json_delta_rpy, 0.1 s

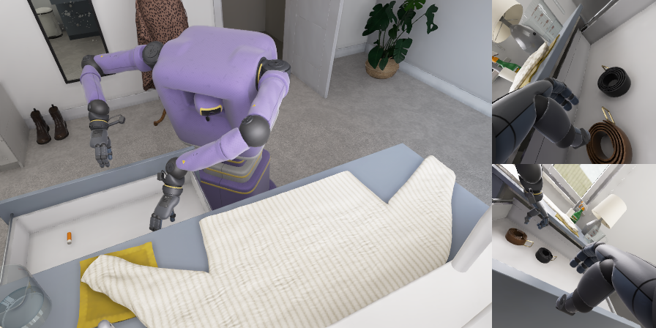R 512 -267 223, 29 17 -94, 80 50 33, 55, tips 17 5 106, 26 75 107, 7 75 107. L 630 54 130, 9 9 -99, -99 6 -8, 47, tips 17 -9 105, 26 -71 107, 7 -71 107. Camera 1089 564 963, -68 -30 -67, -39 92 -3

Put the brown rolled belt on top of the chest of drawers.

{"left": {"position": {"x": 2.2, "y": 1.8, "z": -17.5}, "rotation": {"roll": 1.2, "pitch": 0.0, "yaw": 0.6}}}
